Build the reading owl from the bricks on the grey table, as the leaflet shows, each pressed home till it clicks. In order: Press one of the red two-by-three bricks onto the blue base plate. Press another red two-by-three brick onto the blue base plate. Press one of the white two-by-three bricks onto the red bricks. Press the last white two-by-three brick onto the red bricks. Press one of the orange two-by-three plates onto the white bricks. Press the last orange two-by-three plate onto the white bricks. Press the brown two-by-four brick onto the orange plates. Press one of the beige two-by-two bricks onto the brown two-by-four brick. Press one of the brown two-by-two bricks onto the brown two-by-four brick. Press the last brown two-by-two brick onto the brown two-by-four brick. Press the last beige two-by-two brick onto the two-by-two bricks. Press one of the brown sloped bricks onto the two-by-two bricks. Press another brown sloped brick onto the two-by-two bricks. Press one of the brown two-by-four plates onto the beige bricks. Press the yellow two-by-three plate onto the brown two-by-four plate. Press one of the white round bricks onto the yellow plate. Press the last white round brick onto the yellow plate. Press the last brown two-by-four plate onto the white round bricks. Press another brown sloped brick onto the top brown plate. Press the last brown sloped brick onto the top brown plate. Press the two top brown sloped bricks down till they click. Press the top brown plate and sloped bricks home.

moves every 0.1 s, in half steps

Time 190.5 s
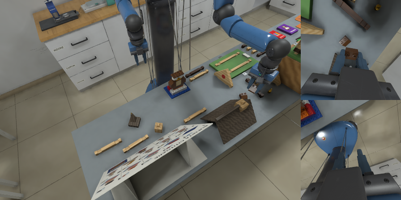C553 R471652429500600500403500475034e447589506 L606664378500600500565500424030e578607453

L399478513500510500500
L401478515500510502500
L402478520500510502500
L403478524500510502500
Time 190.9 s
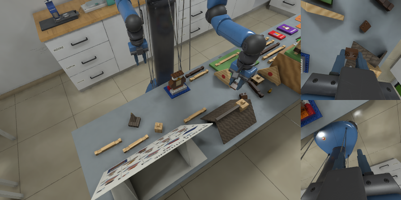C553 R470652429500600500403500475034e447589506 L584659382501600500559499419030e571609460

L404480526502508502500
L403478530502508500500
L405478533500510500500
L407478535500510502500
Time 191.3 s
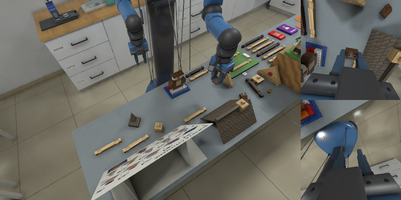C553 R470652429500600500403500475034e447589506 L563654388501600500553499415030e568610467

L408478539502508502500
L407480541502508500500
L409480542500508500500
L410480540500506502500
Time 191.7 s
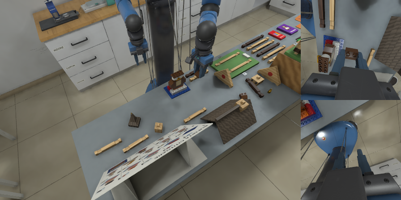C553 R470652430500600500403500475034e447589506 L545650396501600500548499412030e566610471

L412484540502506502500
L423490537
L436496529500502502500
L457508517500502502500
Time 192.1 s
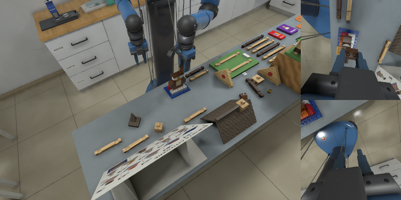C553 R470652429500600500403500475034e447589506 L525647405500600500545499411030e565610471

L480518508
L493514503
hold
hold
